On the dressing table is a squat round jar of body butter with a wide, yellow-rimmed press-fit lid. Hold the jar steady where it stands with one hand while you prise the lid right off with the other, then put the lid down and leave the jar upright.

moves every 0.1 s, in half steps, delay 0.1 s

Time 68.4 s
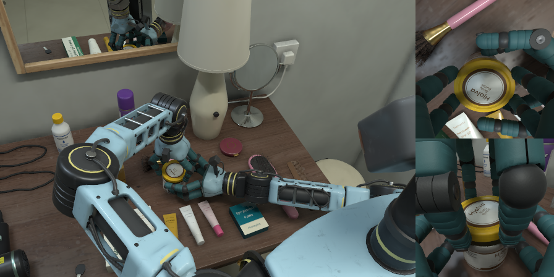C546 R495708414406518528529500596089t519447631i519553631m481536633r481464633e618681377 L493702415507600505596495471056t519536630i519464631m481464631r481536631e462625344

L463422488e485458479
L437422478497500504500e475462468
L412436470e465468454
L394454465497500504500
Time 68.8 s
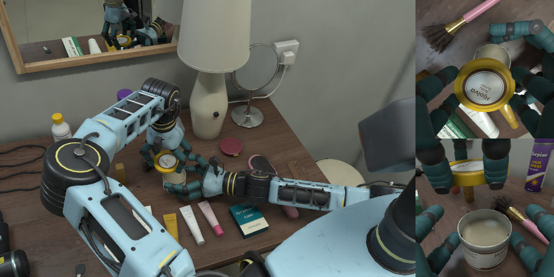C546 R495708414406518528529500596089t519447631i519553631m481536633r481464633e618682377 L486690413505600504596496471056t519536630i519464631m481464631r481536631e460620341

L385474461
L379488460
L377502458497500504500
L377510458497500504500
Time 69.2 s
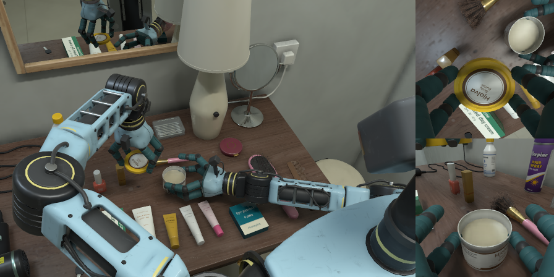C546 R495708414406518528529500596089t519447631i519553631m481536633r481464633e618682377 L468686407504600503596497471056t519536630i519464631m481464631r481536631e453618332

L379520458
L381528459497500504500
L385540459497500504500
L389552462497500504500
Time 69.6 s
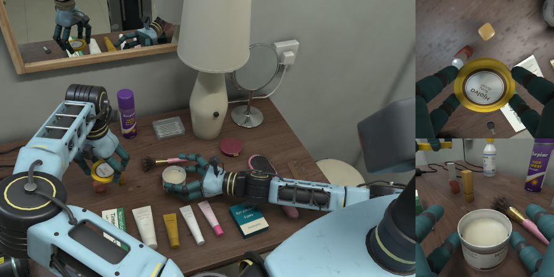C546 R495708414406518528529500596089t519447631i519553631m481536633r481464633e618682377 L449689401503600502596497471056t519536630i519464631m481464631r481536631e449620325

L398566465497500504500
L412580470497500504500
L433588475
L456590483499500506500
